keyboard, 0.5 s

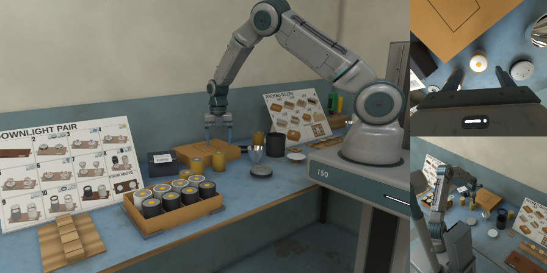R 46 345 1130, 0 100 -1, 100 0 3, 78. Base. Camera 469, -1 27 96, 100 3 0

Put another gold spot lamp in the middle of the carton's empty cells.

> d1 f13 w2
